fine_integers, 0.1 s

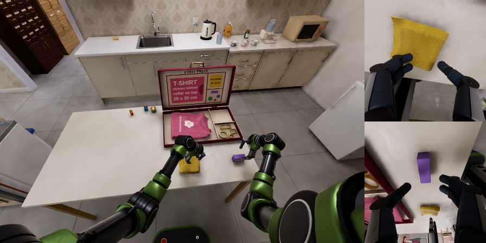R 529 -450 108, 0 26 -96, -100 -1 0, 57, tips 0 -38 146, 12 36 147, -12 37 147. L 517 -128 92, 0 0 -100, 12 -99 0, 50, tips 0 34 145, 12 -33 146, -12 -33 147. Base. Head -6 49. Camera 112 -10 937, 65 -6 -75, -10 -100 0
52948,-44979,10791,-20873,20728,2790,5743,0,-3804,14569,1151,3624,14694,-1152,3674,14666,51717,-12806,9203,-31324,-1871,43,4976,0,3399,14520,1151,-3278,14646,-1152,-3295,14670,0,0,0,-989,8510

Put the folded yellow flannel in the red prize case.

52687,-46755,9866,-20802,20781,2763,5780,0,-3831,14571,1151,3661,14698,-1152,3711,14670,51793,-15224,8312,-31394,-1524,62,5028,0,3425,14524,1151,-3314,14651,-1152,-3349,14653,19,-1,0,-981,8509
